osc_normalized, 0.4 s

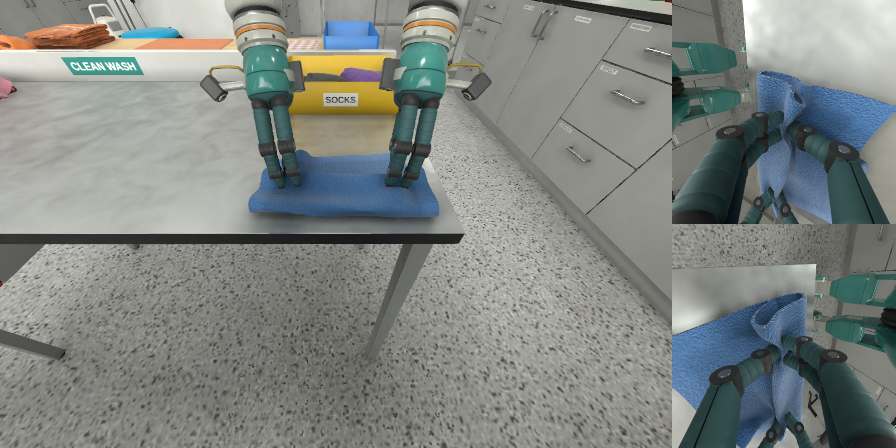R 457 -87 840, -45 12 -89, -89 1 45, 0, tips 0 -12 147, 12 4 148, -12 6 147. L 465 68 837, -45 -13 -88, 89 2 -46, 2, tips 0 11 146, 12 -8 148, -12 -8 148. Base. Head 0 48. Camera 187 0 1037, 67 0 -74, 0 -100 0

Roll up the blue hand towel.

[-0.049, 0.000, 0.051, 0.000, -0.045, 0.020, 1.00, 0.000, 0.000, 0.000, 0.000, 0.000, 0.000, 0.000, 0.000, 0.000, -0.075, 0.000, 0.054, 0.001, -0.034, -0.035, 1.00, 0.000, 0.000, 0.000, 0.000, 0.000, 0.000, 0.000, 0.000, 0.000, 0.000, 0.000, 0.000, 0.000, 0.000]
